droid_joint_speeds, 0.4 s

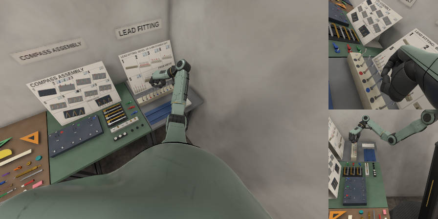R joints -5 41 72 51 -99 -65, 682 229 902, -1 23 -97, 6 97 23, 0, tips 17 51 126, 26 61 129, 8 53 80, -13 50 71. Torso joints 564. Base. Head 14 56. Camera 94 16 1532, 54 14 -83, 25 -97 0

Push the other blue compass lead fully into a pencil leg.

[0.01, 0.01, -0.02, 0.00, 0.00, -0.01, 1.00, 0.001, 0.007, -0.005, 0.001, -0.008, -0.004, 0.000, 0.000, -0.003, 0.000, 0.000, -0.003, 0.000, 0.000, 0.000, 0.000, 0.00, 0.00]
